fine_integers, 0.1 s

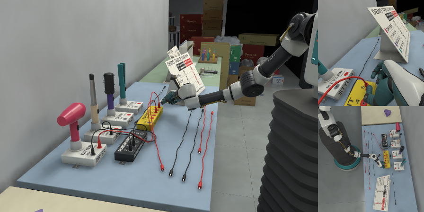R 471 -686 871, 73 -28 -63, -35 -94 1, 10, tips 18 29 106, 18 65 108, 6 43 71, -10 40 63, -22 40 56. Base. Camera 679 758 1379, -12 -93 -34, -99 13 0
47112,-68599,87054,26493,-4715,12657,985,1825,2910,10649,1819,6481,10799,603,4311,7125,-996,4042,6250,-2154,3950,5643,0,0,0

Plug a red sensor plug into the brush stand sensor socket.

46120,-67727,90226,27448,-4344,11300,1005,1879,2858,10672,1731,6480,10802,604,4340,7340,-1001,4118,6426,-2176,4019,5760,-7,-7,1
